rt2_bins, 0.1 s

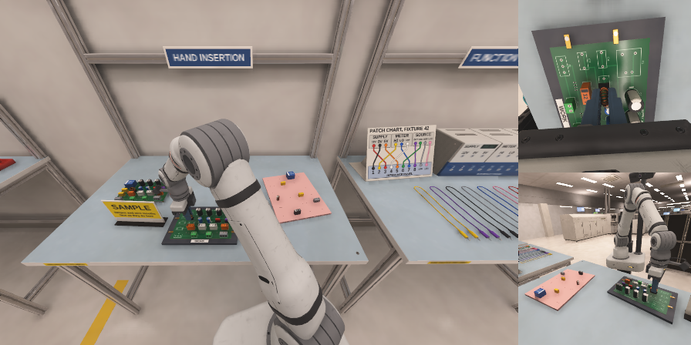R 540 268 64, 0 0 -100, 95 -30 0, 10. Base. Head -17 38. Camera 7 124 658, 75 -24 -61, -30 -95 0

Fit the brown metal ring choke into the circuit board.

0 128 129 128 128 128 128 255 128 128 128 128 128
